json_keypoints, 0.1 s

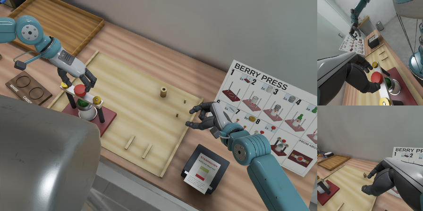R 468 -101 225, -15 73 -67, 98 19 0, 15, tips 15 25 125, 15 68 126, 7 44 74. L 393 264 212, 0 -1 -100, -26 96 -1, 46, tips 16 -17 125, 21 -77 126, 4 -77 125. Camera 50 -179 960, 47 21 -86, 49 -87 5
{"right": {"points": [485.4, -189.1, 304.7, 450.6, -104.7, 224.8, 485.4, -97.8, 224.8], "thumb": [15.0, 25.4, 124.8], "index": [15.3, 68.1, 125.8], "middle": [6.5, 43.7, 74.1]}, "left": {"points": [392.7, 264.4, 331.9, 384.2, 295.3, 211.7, 401.5, 232.0, 212.1], "thumb": [15.7, -16.5, 124.7], "index": [20.7, -77.3, 125.7], "middle": [3.6, -77.0, 125.2]}}

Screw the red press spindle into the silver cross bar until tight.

{"right": {"points": [485.3, -189.1, 304.7, 450.4, -104.7, 224.8, 485.3, -97.8, 224.8], "thumb": [14.9, 25.6, 124.8], "index": [15.1, 68.1, 125.8], "middle": [5.7, 43.9, 74.4]}, "left": {"points": [392.1, 281.3, 356.0, 379.7, 307.2, 235.0, 401.5, 245.6, 237.3], "thumb": [15.7, -16.7, 124.7], "index": [20.6, -77.4, 125.7], "middle": [3.7, -76.9, 125.5]}}
